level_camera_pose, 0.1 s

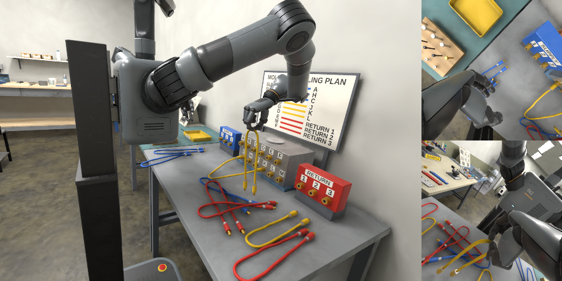R 170 188 754, -16 98 -8, -88 -18 -43, 0, tips 16 36 108, 24 53 109, 6 45 64, -14 42 56. L -93 225 1169, 33 50 -80, 18 -87 -46, 47, tips 17 -15 124, 26 -79 125, 6 -79 125, -13 -41 66. Base. Camera 1279, 2 30 95, 100 -8 0
R542547438484598492412482457000t500500500i500500500m500500500r500500500 L477556542533550420518413454047t500500500i500500500m500500500r500500500 B500500500

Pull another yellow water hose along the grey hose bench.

R536555434483598492409482462000t504521488i498481485 Lr500499500
